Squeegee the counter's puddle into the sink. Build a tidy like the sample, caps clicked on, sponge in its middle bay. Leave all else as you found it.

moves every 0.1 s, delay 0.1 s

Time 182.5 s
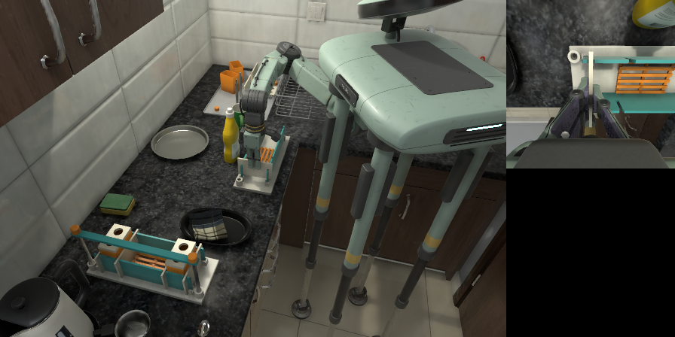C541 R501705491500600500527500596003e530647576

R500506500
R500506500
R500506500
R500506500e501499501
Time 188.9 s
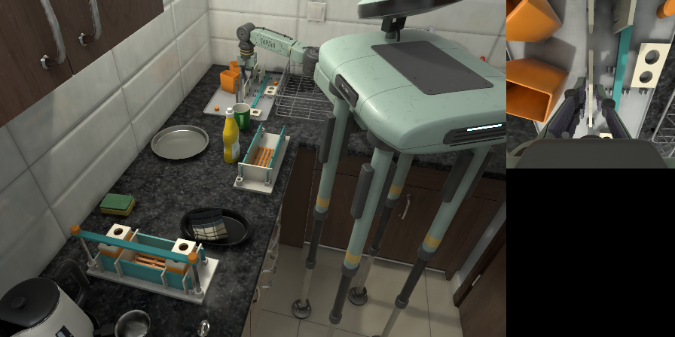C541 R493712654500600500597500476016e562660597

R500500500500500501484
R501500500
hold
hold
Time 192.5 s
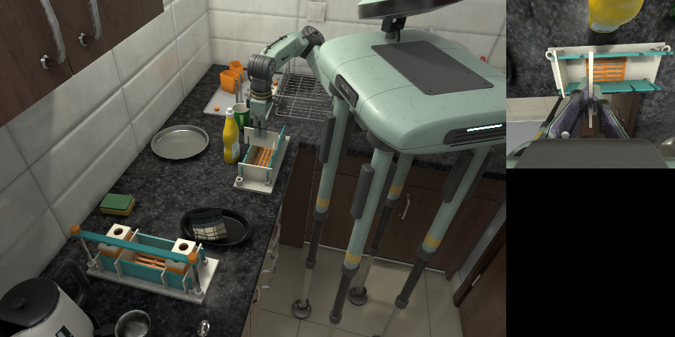C541 R506687506501600501528499596003e548637585

R499513495
hold
hold
hold
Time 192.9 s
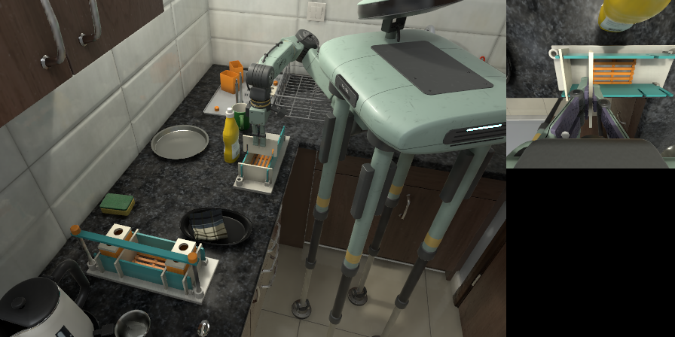C541 R505690505500600500527500596003e547639585

hold
R499502500500499500500
R499504500
R499506500
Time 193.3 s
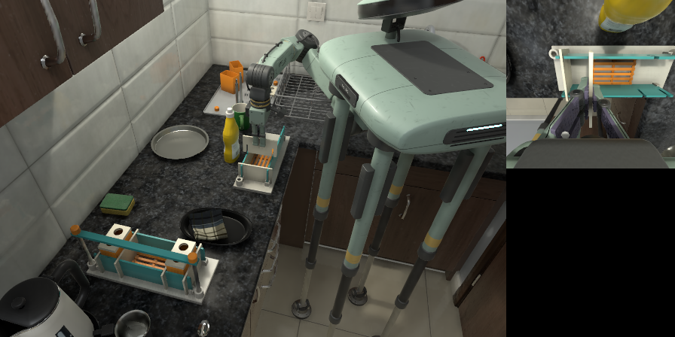C541 R505691505500600500527500596003e547639585

R500506500
R500506500
R500506500
R500506500
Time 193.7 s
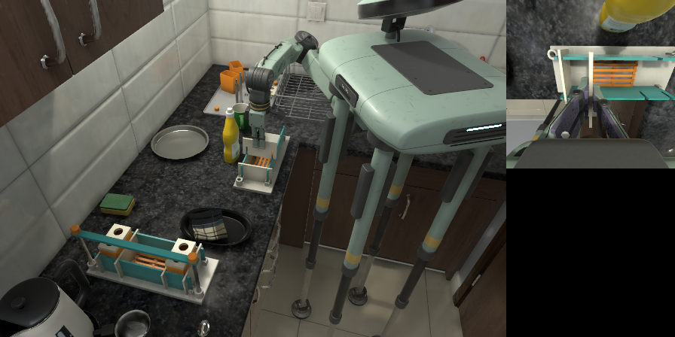C541 R505693505500600500526500596003e546640585

R500506500
R500506500
R500506500
R500506500
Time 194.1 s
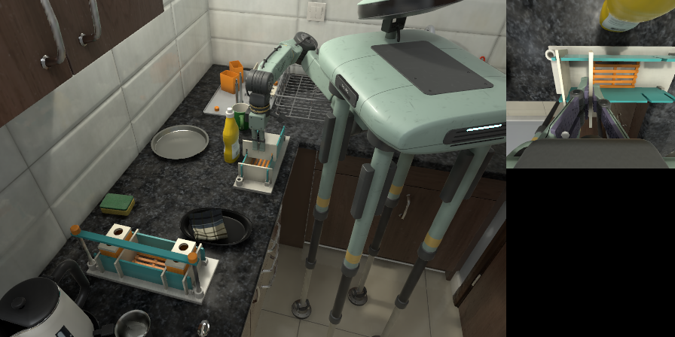C541 R505696505500600500526500596003e546641585

R500506500
R500506500
R500506500
R500506500
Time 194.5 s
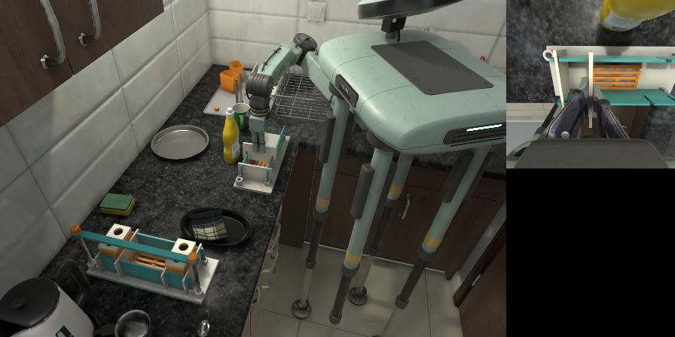C541 R505699505500600500526500596003e546643585

R500506500
R500506500
R500506500
R500506500
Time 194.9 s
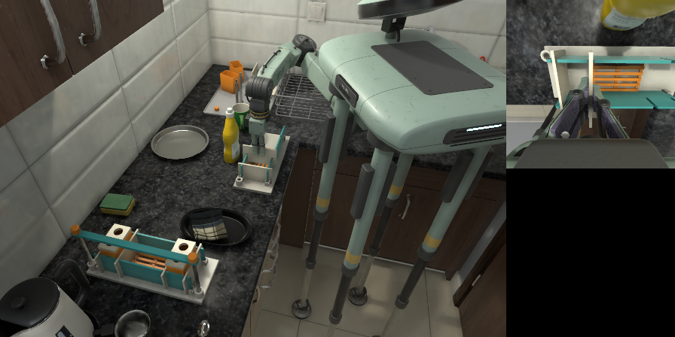C541 R505701505500600500526500596003e545644586

R500506500
R500505500
R500505500
R500506500
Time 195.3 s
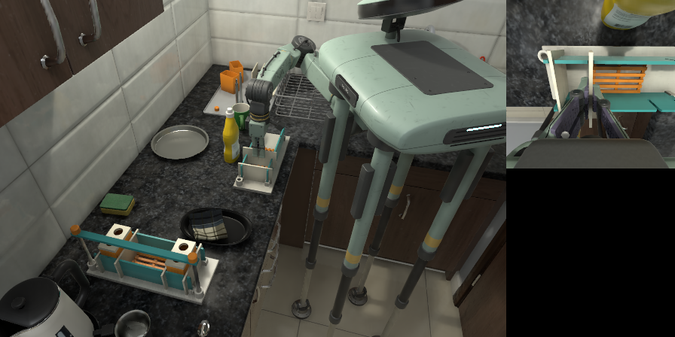C541 R505704505500600500526500596003e545645586

R500507500
R500506500
R500505500
R500505500
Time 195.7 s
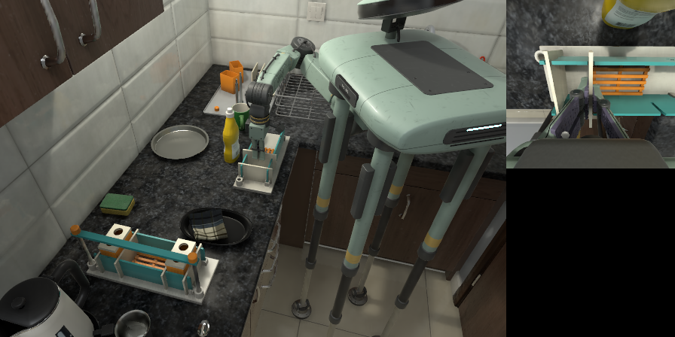C541 R505706505500600500527500596003e545646586

R500506500
R500506500
R500506500
R500506500
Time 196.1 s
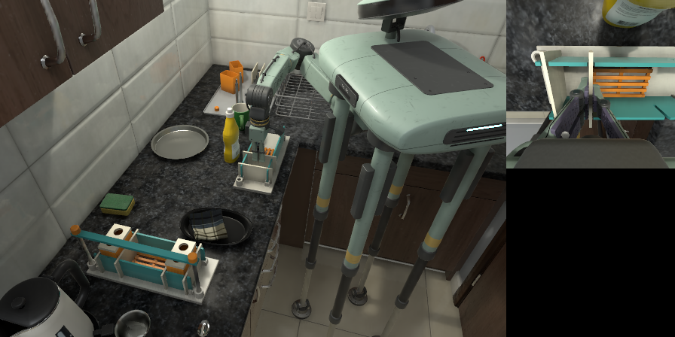C541 R505708505500600500527499596003e544647586

hold
hold
hold
R500500500500500500510
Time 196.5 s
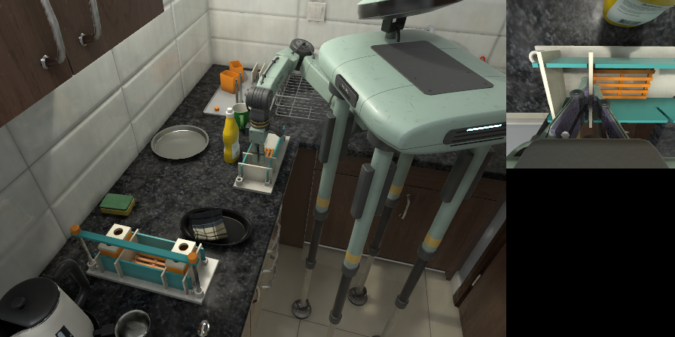C541 R505710505500600500526500596003e544648586

hold
hold
hold
hold
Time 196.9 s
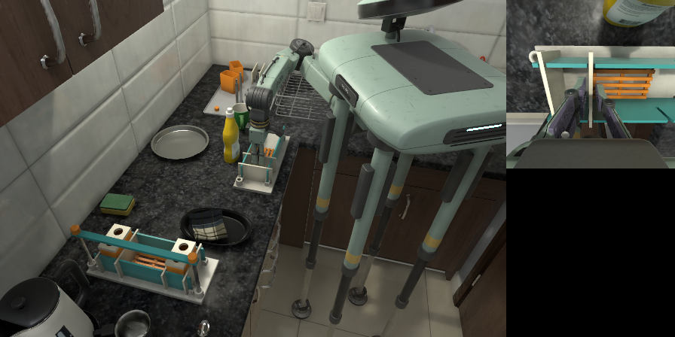C541 R505710505500600500526500596016e544648586

hold
R500493500
R500481501e505489500
R500471510500497500500
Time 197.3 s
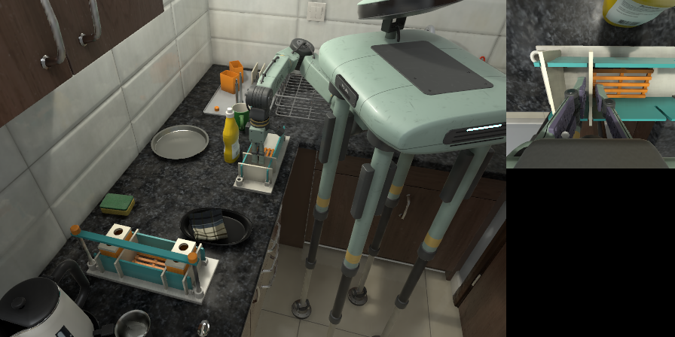C541 R505708505500600500526500596016e544648586

R501468525501493499500
R501476543501490497500
R502489556502487496500
R502499562502485496500e541511519
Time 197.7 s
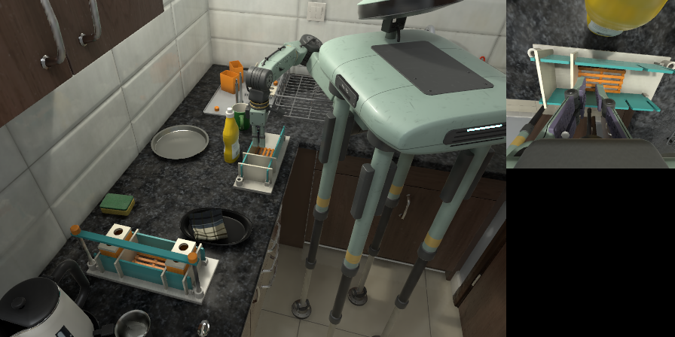C541 R505697520503600502513498599016e556647592

R503502564503484496500e545498514
R503502565503484496500e544493510
R502502564503484496500e541489506
R502501566503483496500e536495505
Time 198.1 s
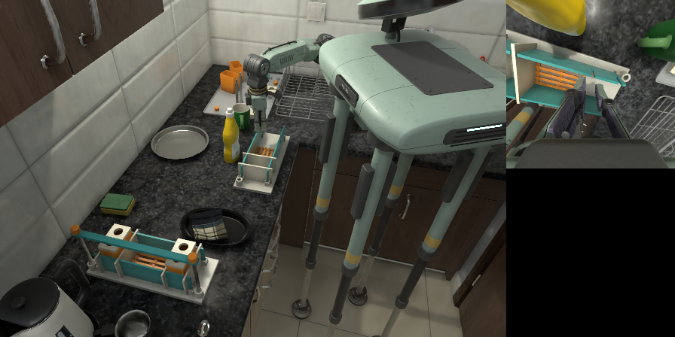C541 R507697546507600505491495599016e574646597

R502501565503483496500e531493502
R502502563503484497500e527491500
R502502564503484497500e523495500
R502501565503484497500e518502501
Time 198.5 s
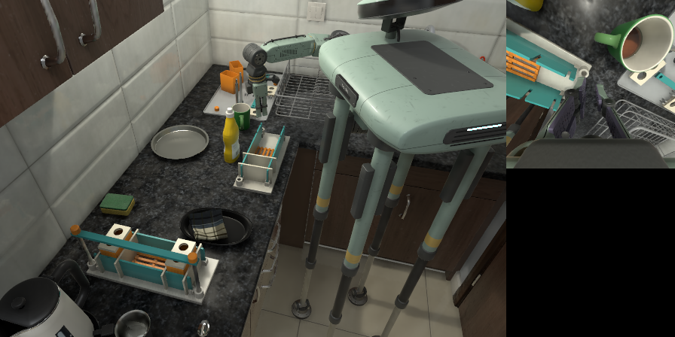C541 R507698569510599510470493595016e583644597

R502502564503484496500e513506502
R502502565504484496500e510506502
R502502564504484497500e507505501
R502501564503484497500e505504501
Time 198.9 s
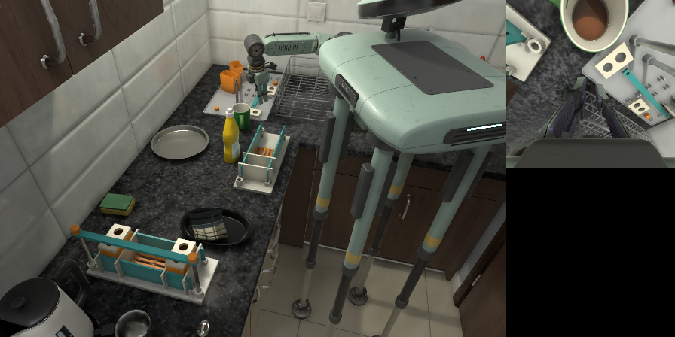C541 R508698596513598516449493586016e590646598

R501502564503484496500e502504501
R501501564504484496500e499503501
R501502564504484497500e497504501
R501501564503484497500e495504501
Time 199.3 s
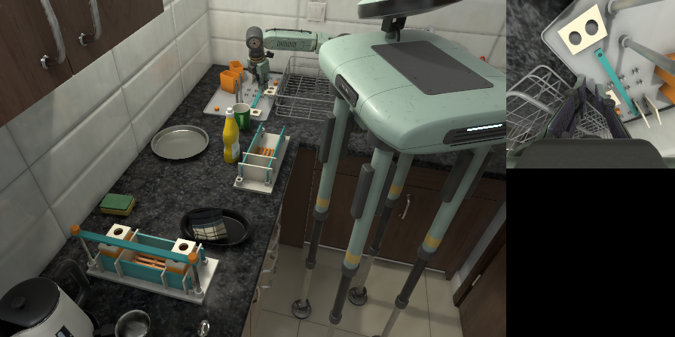C541 R509699625513597522429494570016e590648599

R501502564503484497500e491504501
R501502563504484497500e489504501
R501502565504483497500e485505501
R500502563504484497500e481506501
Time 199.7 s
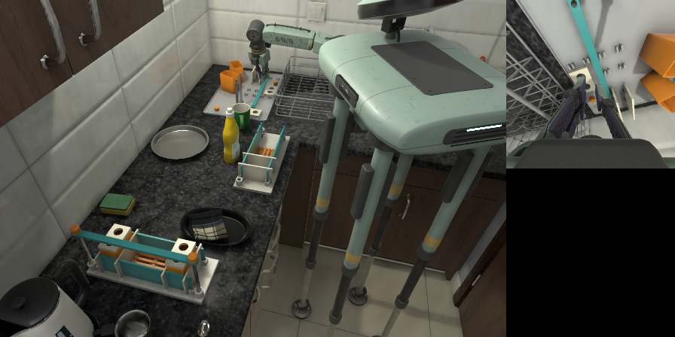C541 R510699648513595527416495555016e587649599

R500501564504484496500e476510500
R500501562504484497500
R500502557503485497500
R500502546503488498500
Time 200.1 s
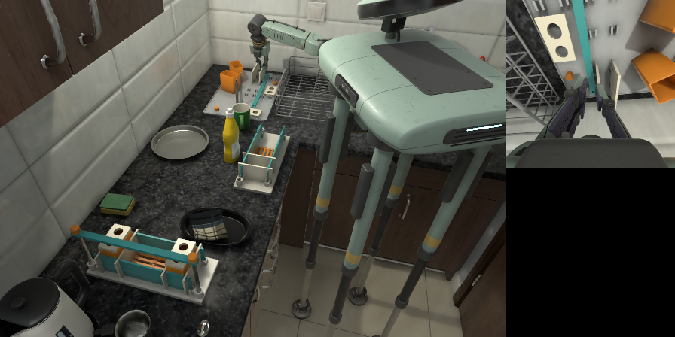C541 R511700674511594533406498535016e577653599

R499501535503491498500
R498501521503495499500
R497500510
R498500503501499500500
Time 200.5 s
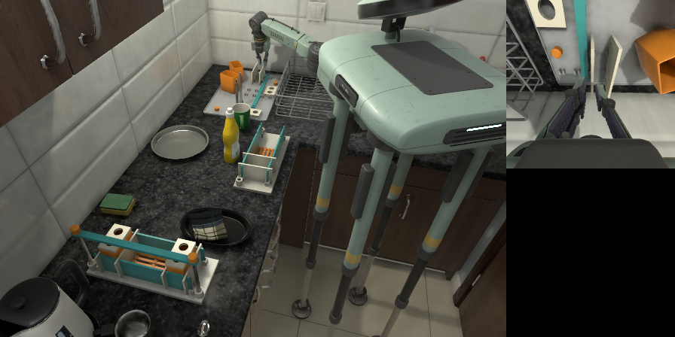C541 R512700686509593536403500525016e566656597

hold
hold
hold
R499509500
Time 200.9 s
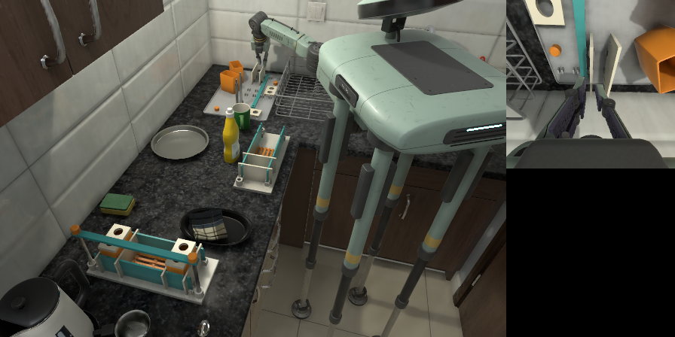C541 R511700687509593536403500524016e565656597

R499517500
R499522500
R500521500
R500518500
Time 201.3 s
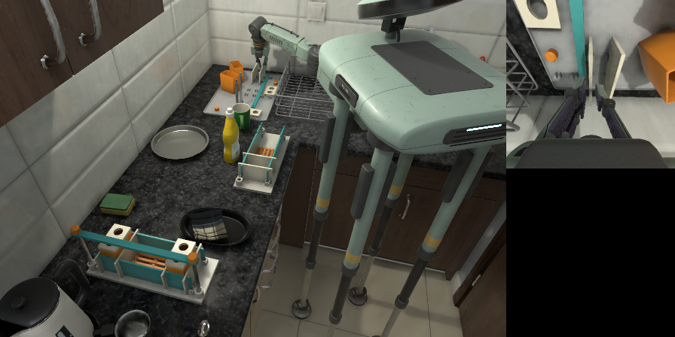C541 R511706687509593536403500524016e566659598

R500516500
R499510500
hold
hold
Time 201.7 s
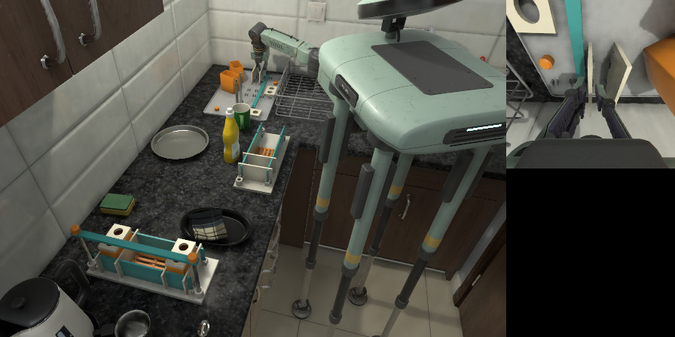C541 R511712687509593536403500524016e567662598

hold
R501500499500500500484
R502500499
hold
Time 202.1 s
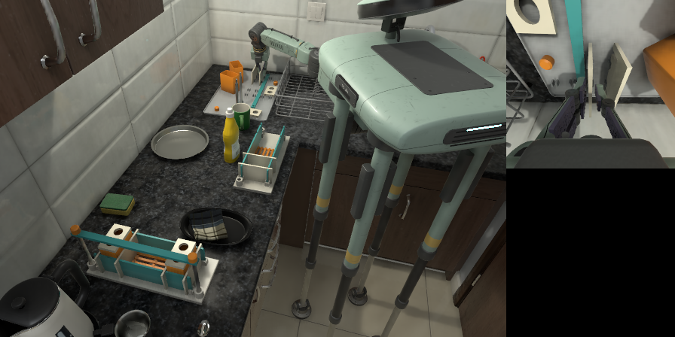C541 R511712686509593536403500524012e567662599

hold
hold
hold
R500498500
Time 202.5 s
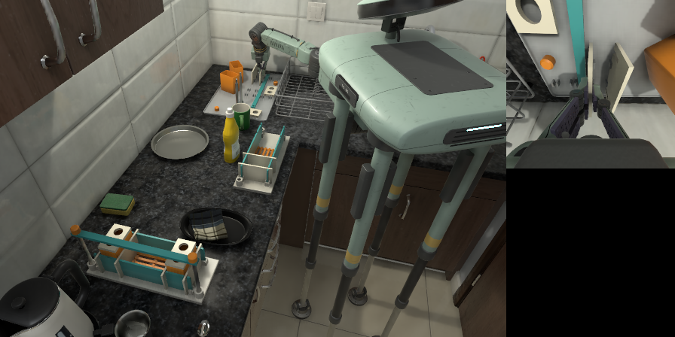C541 R511712686509593536403500524004e568662599

R500495500e499493499
R500484500
R500471500
R500456498500501500500
